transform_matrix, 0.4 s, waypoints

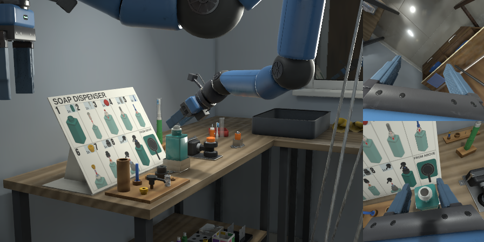R 378 -651 162, 67 -44 -60, -55 -83 0, 56. L 632 93 333, 0 0 -100, 0 100 0, 94. Base. Camera 383 767 386, -2 -99 -15, -100 2 0
right matrix: 0.503 -0.552 0.665 0.378 -0.335 -0.834 -0.439 -0.651 0.797 -0.002 -0.604 0.162; gripper: 0.056
left matrix: -1.000 0.000 0.000 0.632 0.000 1.000 0.000 0.093 0.000 0.000 -1.000 0.333; gripper: 0.094
base: 0.000 0.000 0.000

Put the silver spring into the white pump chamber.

right matrix: 0.544 -0.484 0.685 0.377 -0.302 -0.875 -0.378 -0.631 0.783 -0.001 -0.623 0.177
left matrix: -1.000 0.000 0.001 0.632 0.000 1.000 0.000 0.094 -0.001 0.000 -1.000 0.333
